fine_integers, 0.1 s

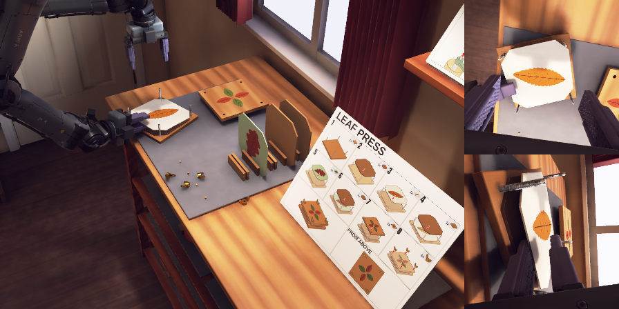R 223 -27 51, 86 42 -29, 26 13 96, 22. L 281 55 204, 0 0 -100, 100 6 0, 94. Base. Camera -77 -1310 1024, 32 69 -65, 91 -42 1
22346,-2654,5113,11182,17879,13279,2226,28116,5531,20413,-21499,-22897,73,9358,0,0,0

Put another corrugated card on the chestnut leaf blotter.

22183,-2729,5292,12009,19081,12216,2224,28111,5526,20412,-21500,-22896,69,9358,-9,5,0
